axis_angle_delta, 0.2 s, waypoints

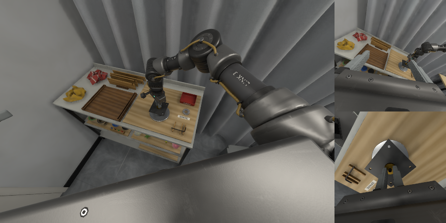R 577 -62 115, 0 0 -100, 91 41 0, 16. L 398 428 449, 83 -47 -30, -42 -88 21, 110. Head -13 56. Camera 119 -16 715, 54 -13 -83, -23 -97 0

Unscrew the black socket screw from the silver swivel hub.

right position: 0.0 0.1 -0.1; rotation: 0.00 0.00 -1.00 28.0
left position: 0.0 0.0 0.0; rotation: 0.04 0.02 1.00 0.2
head: 0.1 0.0
